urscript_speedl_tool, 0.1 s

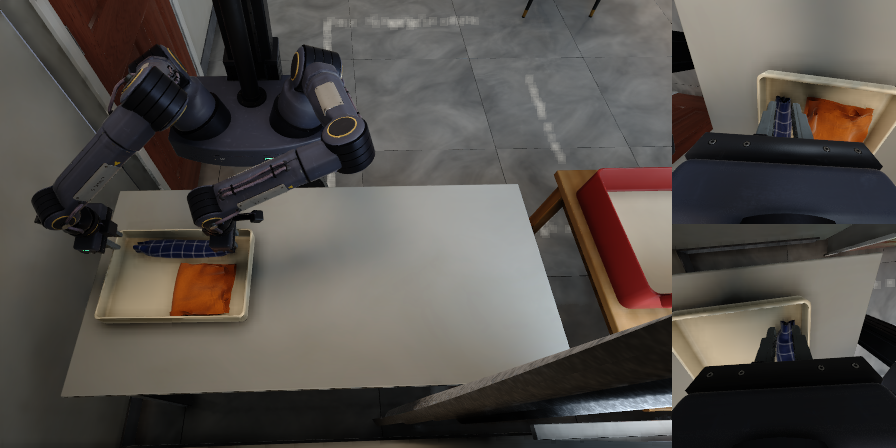R -556 888 439, 0 99 17, -2 -17 99, 22. L -254 887 445, 0 99 17, 2 17 -99, 22. Base. Camera 986, 1 88 48, 100 -1 0

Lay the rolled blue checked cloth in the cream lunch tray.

speedl(in_tool([0.018, 0.052, -0.185, 0.42, -0.02, -0.01]), a=5) # right
rq_move(111) # right
speedl(in_tool([0.012, -0.050, -0.182, -0.43, 0.01, 0.00]), a=5) # left
rq_move(112) # left
set_base([0.000, 0.000, 0.00])
